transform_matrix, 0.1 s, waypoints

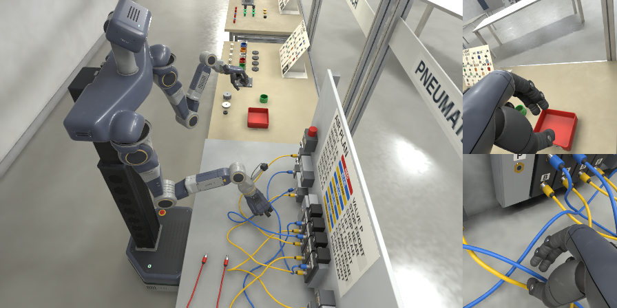R 538 -150 905, 23 32 -92, 57 -81 -14, 15, tips 16 33 124, 23 63 125, 6 63 125, -10 40 65, -21 39 59. L 412 453 1102, 32 -8 -94, -78 -60 -21, 27, tips 15 -26 124, 23 -68 125, 6 -68 126, -10 -41 66, -22 -39 60. Base. Camera 405 -842 1981, -2 68 -74, 100 5 2
right matrix: 0.785 0.574 0.231 0.538 0.495 -0.807 0.323 -0.150 0.372 -0.139 -0.918 0.905; gripper: 0.015; thumb: 0.016 0.033 0.124; index: 0.023 0.063 0.125; middle: 0.006 0.063 0.125; ring: -0.010 0.040 0.065; little: -0.021 0.039 0.059
left matrix: 0.546 -0.775 0.318 0.412 -0.798 -0.597 -0.084 0.453 0.255 -0.208 -0.944 1.102; gripper: 0.027; thumb: 0.015 -0.026 0.124; index: 0.023 -0.068 0.125; middle: 0.006 -0.068 0.126; ring: -0.010 -0.041 0.066; little: -0.022 -0.039 0.060
base: 0.000 0.000 0.000

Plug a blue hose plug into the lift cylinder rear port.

right matrix: 0.786 0.572 0.236 0.540 0.493 -0.809 0.320 -0.148 0.374 -0.136 -0.918 0.900; gripper: 0.020; thumb: 0.015 0.029 0.124; index: 0.023 0.065 0.125; middle: 0.006 0.065 0.125; ring: -0.009 0.040 0.066; little: -0.020 0.039 0.058
left matrix: 0.546 -0.775 0.318 0.412 -0.799 -0.596 -0.081 0.454 0.252 -0.209 -0.945 1.102
base: 0.001 0.000 0.000
